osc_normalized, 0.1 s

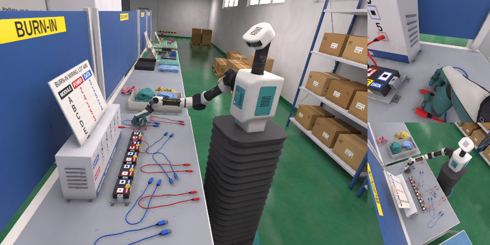R 532 -474 863, 18 51 -84, 94 -33 0, 10, tips 18 29 106, 18 65 108, 6 44 74, -10 40 66, -22 39 60. Base. Camera 712 934 1619, -31 -84 -44, -95 31 8

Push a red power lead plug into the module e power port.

[0.003, 0.009, -0.023, 0.000, 0.000, 0.000, 0.79, 0.000, 0.000, 0.000, 0.000, 0.000, 0.000, 0.000, 0.000, 0.000, 0.000, 0.000, 0.000, 0.000, 0.000, 0.000, 0.000, 0.000, 0.000]
